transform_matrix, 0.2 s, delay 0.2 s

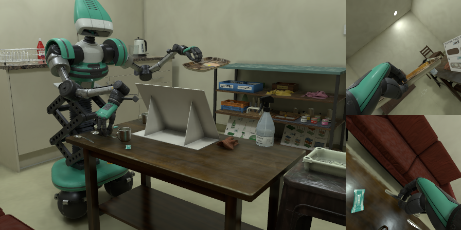R 648 -337 687, -13 -2 -99, 13 -99 1, 4, tips 15 37 124, 24 56 126, 7 55 125, -10 43 56, -22 42 51. L 591 449 975, 67 -14 -73, -69 25 -68, 0, tips 16 -41 123, 21 -55 125, 4 -52 125, -12 -51 119, -28 -51 108. Base. Camera 1784 -1238 1092, -62 75 -22, 77 63 0
right matrix: 0.982 0.129 -0.134 0.648 0.127 -0.992 -0.025 -0.337 -0.136 0.007 -0.991 0.687; gripper: 0.004; thumb: 0.015 0.037 0.124; index: 0.024 0.056 0.126; middle: 0.007 0.055 0.125; ring: -0.010 0.043 0.056; little: -0.022 0.042 0.051
left matrix: -0.273 -0.687 0.674 0.591 -0.959 0.248 -0.136 0.449 -0.073 -0.683 -0.726 0.975; gripper: 0.000; thumb: 0.016 -0.041 0.123; index: 0.021 -0.055 0.125; middle: 0.004 -0.052 0.125; ring: -0.012 -0.051 0.119; little: -0.028 -0.051 0.108
base: 0.000 0.000 0.000

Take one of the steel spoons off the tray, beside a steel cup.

right matrix: 0.989 -0.050 -0.138 0.661 -0.052 -0.999 -0.006 -0.332 -0.138 0.013 -0.990 0.671; gripper: 0.000; thumb: 0.016 0.047 0.121; index: 0.023 0.052 0.124; middle: 0.006 0.051 0.123; ring: -0.011 0.043 0.056; little: -0.021 0.041 0.052
left matrix: -0.273 -0.683 0.677 0.591 -0.959 0.247 -0.137 0.449 -0.074 -0.687 -0.723 0.975; thumb: 0.013 -0.063 0.113; index: 0.019 -0.033 0.114; middle: 0.004 -0.047 0.123; ring: -0.012 -0.048 0.118; little: -0.027 -0.051 0.108
